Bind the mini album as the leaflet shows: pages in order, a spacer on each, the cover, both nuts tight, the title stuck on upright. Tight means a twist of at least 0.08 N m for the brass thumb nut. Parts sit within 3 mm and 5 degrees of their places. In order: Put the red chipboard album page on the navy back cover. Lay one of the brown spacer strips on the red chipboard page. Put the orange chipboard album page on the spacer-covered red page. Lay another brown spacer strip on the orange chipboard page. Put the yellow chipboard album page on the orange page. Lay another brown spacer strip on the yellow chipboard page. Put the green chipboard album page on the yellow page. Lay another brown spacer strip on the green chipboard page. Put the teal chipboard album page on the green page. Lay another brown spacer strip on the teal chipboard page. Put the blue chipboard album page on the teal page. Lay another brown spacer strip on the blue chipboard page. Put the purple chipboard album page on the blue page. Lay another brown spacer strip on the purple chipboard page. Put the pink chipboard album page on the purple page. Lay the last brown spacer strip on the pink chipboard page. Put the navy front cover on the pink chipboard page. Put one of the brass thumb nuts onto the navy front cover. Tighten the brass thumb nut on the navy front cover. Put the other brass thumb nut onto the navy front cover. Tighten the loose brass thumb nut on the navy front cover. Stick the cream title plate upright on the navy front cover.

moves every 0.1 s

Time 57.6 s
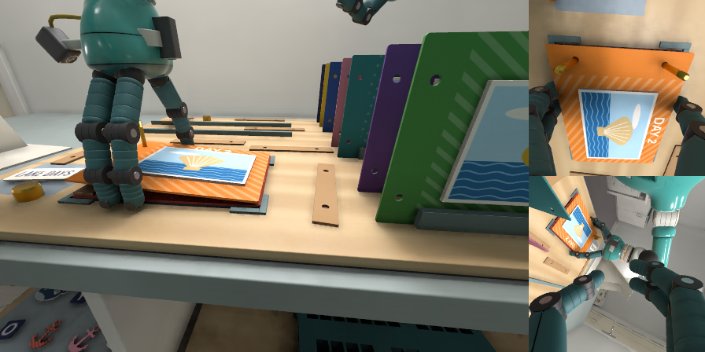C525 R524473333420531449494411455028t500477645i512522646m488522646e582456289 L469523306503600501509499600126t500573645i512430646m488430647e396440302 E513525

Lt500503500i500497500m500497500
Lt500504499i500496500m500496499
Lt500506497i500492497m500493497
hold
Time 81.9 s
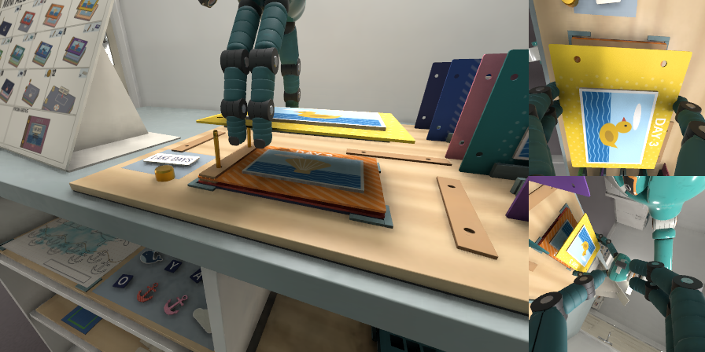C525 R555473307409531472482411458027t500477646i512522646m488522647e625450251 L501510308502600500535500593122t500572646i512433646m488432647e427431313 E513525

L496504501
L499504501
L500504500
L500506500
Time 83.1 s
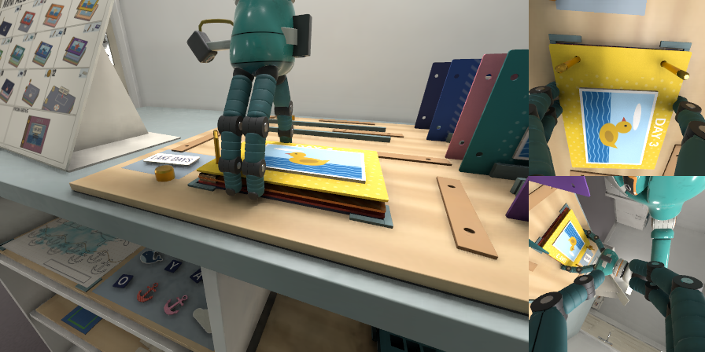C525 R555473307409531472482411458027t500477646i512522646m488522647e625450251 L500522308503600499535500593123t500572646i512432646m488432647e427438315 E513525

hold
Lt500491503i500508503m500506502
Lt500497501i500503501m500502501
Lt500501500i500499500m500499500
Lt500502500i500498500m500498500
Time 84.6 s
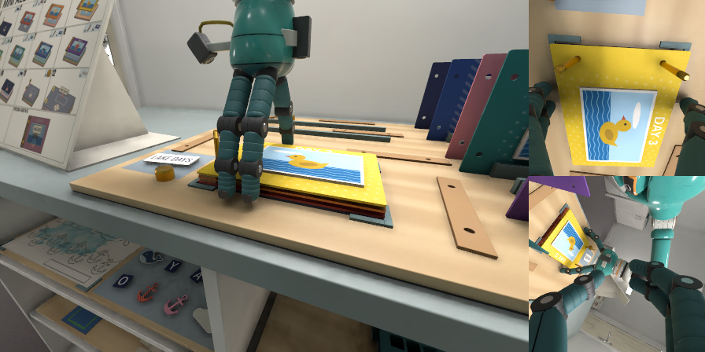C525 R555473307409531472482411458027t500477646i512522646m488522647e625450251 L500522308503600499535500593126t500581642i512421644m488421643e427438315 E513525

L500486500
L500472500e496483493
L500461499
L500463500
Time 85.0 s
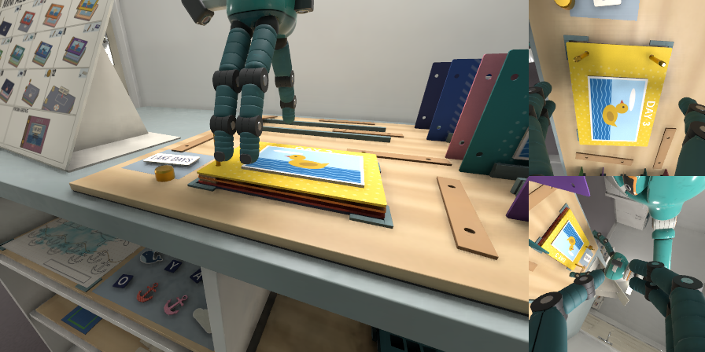C525 R555473307409531472482411458027t500477646i512522646m488522647e625450251 L500511308503600500535499593126t500580642i512420644m488421643e425432313 E513525

L500473500
L500486500
hold
hold
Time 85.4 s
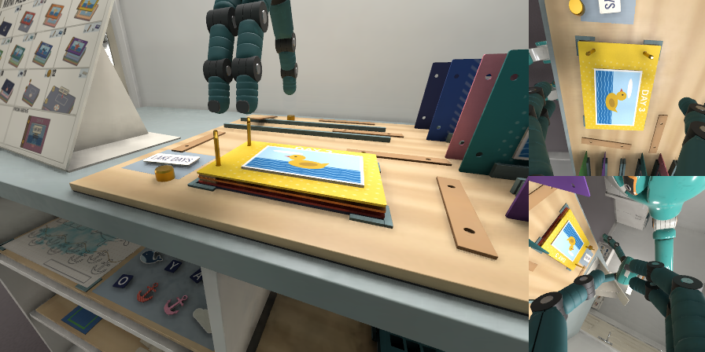C525 R555473307409531472482411458027t500477646i512522646m488522647e625450251 L500504308503600499535499593126t500580642i512420644m488421643e424429311 E513525

hold
R504500494504500498500 L511500503t500492503i500508503m500507503
R509500486508500497500 L524500507t500489503i500512503m500510503
R515500478512500495500 L538500510500501501500m500510503
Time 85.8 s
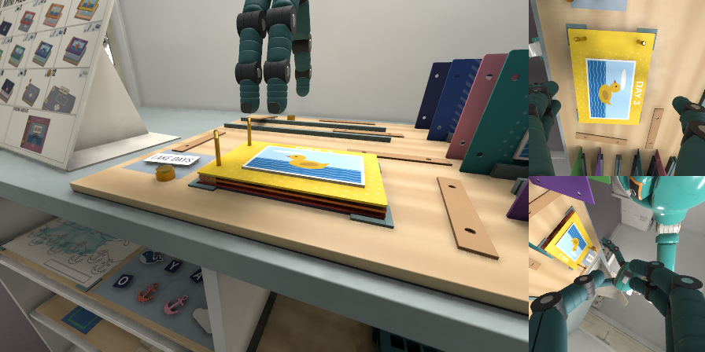C525 R558473303410536475479415451027t500477646i512522646m488522647e627449247 L507504310503600499536500593126t500572645i512429646m488428646e429429312 E513525

R518501472515499493500 L547500513t500495501i500511501m500512501e549501505
R519500469517499492500 L551499515501500502500i500513500m500513500
R520500468518499493500 L552499515t500495500i500512500m500512500
R520501468517499493500 L552500514t500490500i500512500m500511500
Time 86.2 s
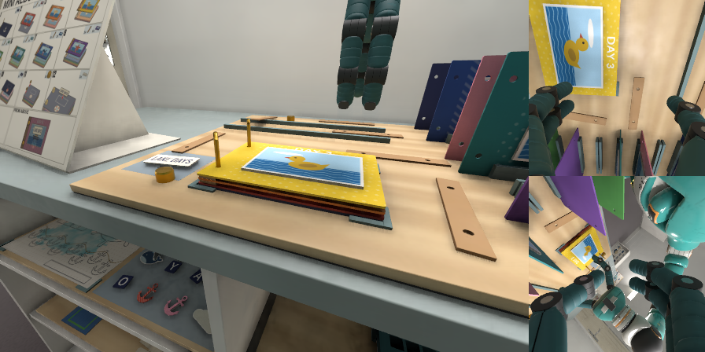C525 R566474290415551486471433431027t500477646i512522646m488522647e632445229 L529504316500600499536501593106t500566646i512444646m488443647e451431314 E513525

R519501469517499493500 L550500514t500490500i500512500m500512500
R519501469517499492500 L540499512t500491500i500512500m500512500
R519500468517499492500 L529499508t500492500i500512500m500512500
R519500468517498493500 L515500504t500491500i500512500m500512500
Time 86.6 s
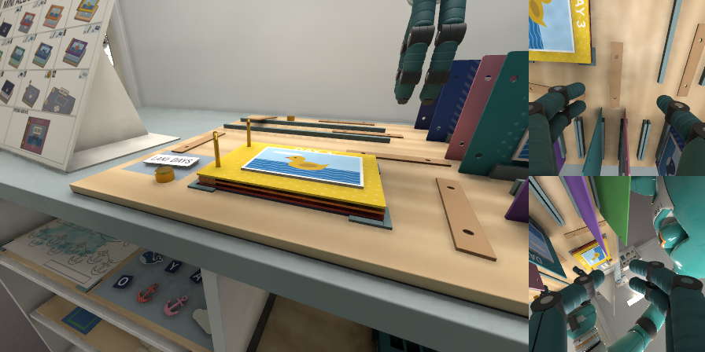C525 R575474277422563500466457417027t500477646i512522646m488522647e633442207 L544504320500600499536501593079t500554646i512458647m488458647e469436311 E513525

R519501469517498493500e491501447 L505500502t500491500i500512500m500512500
R519503469517499492500 Lt500490500i500512500m500512500
R519506468516499493500 L499500500500500500500t500490500i500512500m500512500
R520515466515499494500 Lt500490500i500512500m500512500
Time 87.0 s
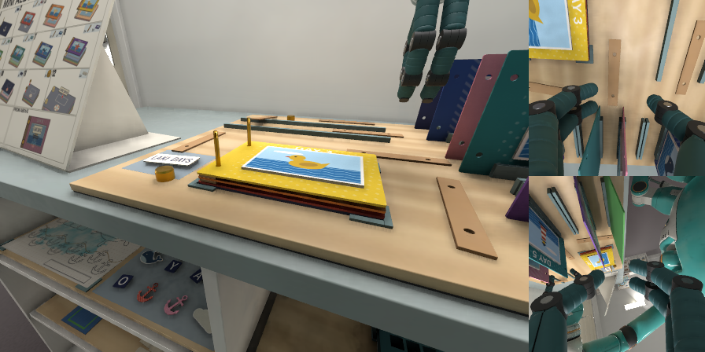C525 R583477263429569516463483408027t500477646i512522646m488522647e627442183 L545504320501600499536500593053t500542646i512473647m488472647e470436311 E513525

R520524467514499494500 L500500500t500489500i500512500m500512500
R517524473511499495500 Lt500488500i500505500m500505500
R512518481507499496500 Lt500488500i500505500m500505500
R506510490504500498500 Lt500487500m500504500
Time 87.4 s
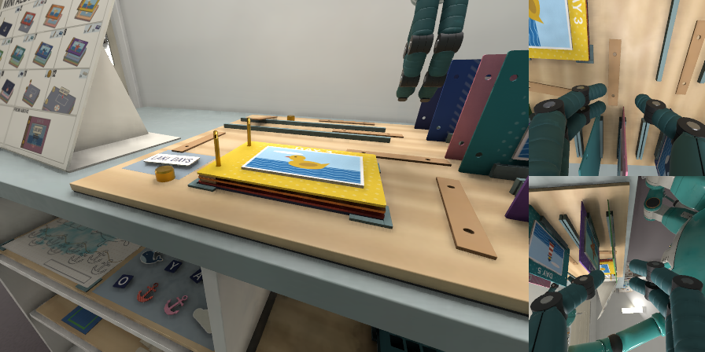C525 R590486253434571526464500407027t500477646i512522646m488522647e618445165 L545504320501600499536500593030t500528646i512481647m488481647e470436311 E513525

R502503497501500499500e498505496 Lt500494500i500501500m500501500
Lt500497499i500504499m500505499
Lt500496500i500501500m500501500
R500501500 L500501500t500497499i500501499m500502499
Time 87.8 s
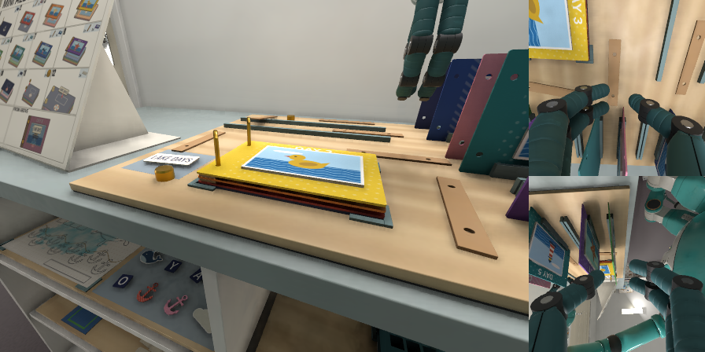C525 R590486253434571526464500407027t500477646i512522646m488522647e617446164 L545504320501600499536500593020t500521645i512484646m488484646e470436311 E513525

R497504503 L499508499t500494499i500503499m500503499
R494509506 L498518498t500499500i500500501m500499500
R489514508 L498530497501500501500t500497500i500502500m500502500
R486517510 L498536497t500500501i500498501m500498501
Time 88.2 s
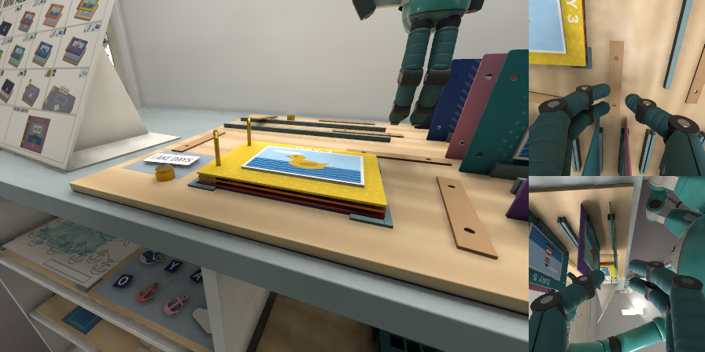C525 R587491255434571525464500407027t500477646i512522646m488522647e618445166 L544513319500600500536500593016t500518645i512485646m488485646e470439312 E513525

R484518509 L498533497
R485517507500500500500 L499526499e502510502
R488513504 L500516500i500499500
R492508502 L500507501
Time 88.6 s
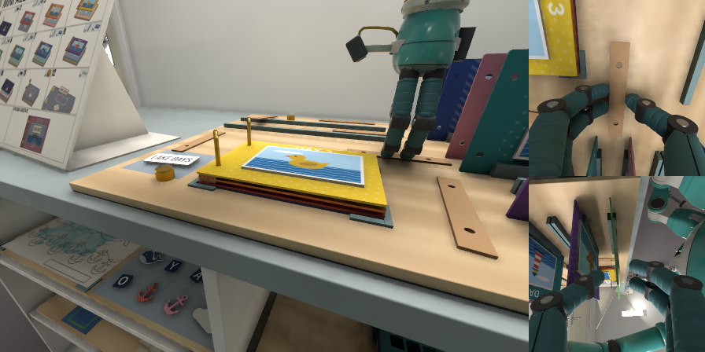C525 R581497258434571525464500407027t500477646i512522646m488522647e621444170 L544523319500600500536500593018t500518646i512483647m488483647e471444313 E513525

R496504501 L500503500
hold
hold
Lm500499500
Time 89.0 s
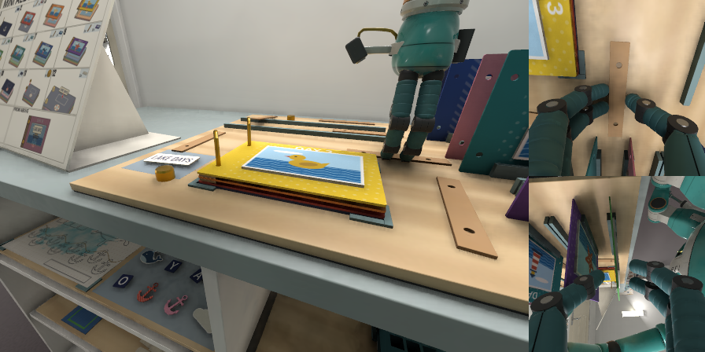C525 R580498258434571525464500407027t500477646i512522646m488522647e621444170 L544523319500600500536500593018t500518646i512483647m488484647e471444313 E513525

hold
hold
hold
hold
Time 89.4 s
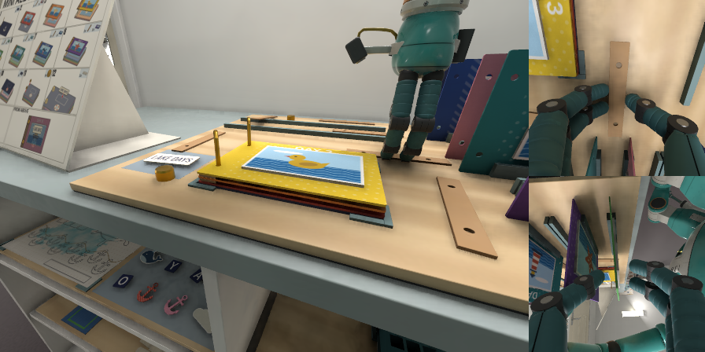C525 R580498258434571525464500407027t500477646i512522646m488522647e621444170 L544523319500600501536500593018t500518646i512483647m488483646e471444313 E513525

hold
hold
hold
hold
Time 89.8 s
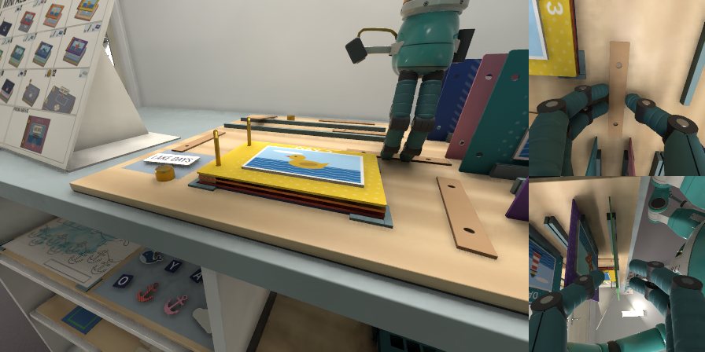C525 R580498258434571525464500407027t500477646i512522646m488522647e621444170 L544523319500600501536500593018t500518646i512483647m488483646e471444313 E513525

Lt500500499
Rt500506500i500495500m500495500 Lt500495500i500505500m500505500
hold
Rt500506500i500495500m500495500 Li500505500
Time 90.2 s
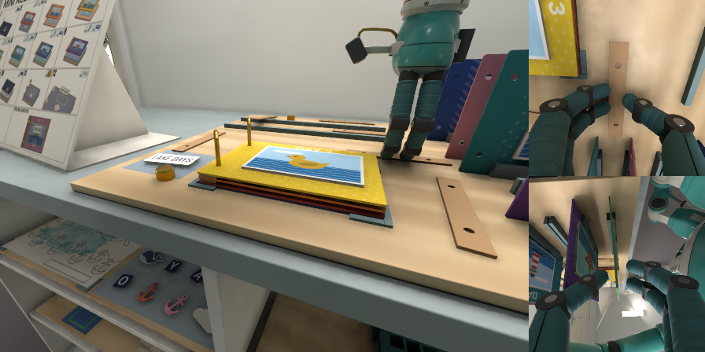C525 R580498258434571525464500407019t500482646i512518646m488518647e621444170 L544523319500600500536500593012t500514646i512485647m488486647e471444313 E513525

Rt500506500i500495500m500495500 Lt500495500i500506500m500505500
Rt500506500i500495500m500495500 Lt500494500m500501500
Rt500506500i500495500m500495500 Li500506500
Rt500506500i500495500m500494500 Lt500494499i500503499
